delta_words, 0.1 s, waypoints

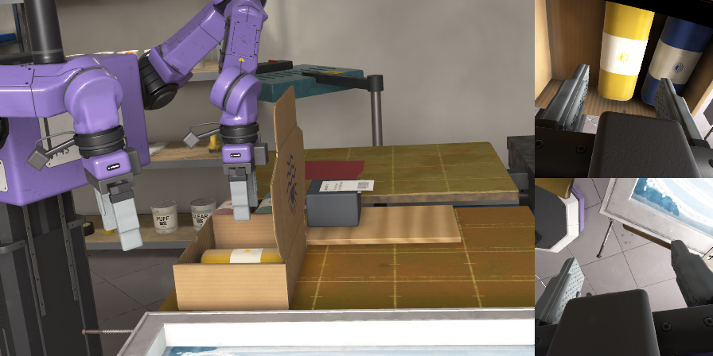R -241 330 989, 8 100 4, 44 0 -90, 94. L -70 385 1233, 0 100 0, -15 0 -99, 70. Base. Camera 527, -2 26 96, 100 8 0

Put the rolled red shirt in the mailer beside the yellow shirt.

R left 1 tipaway 0 L right 1 down 1 tipaway 0 B493500537
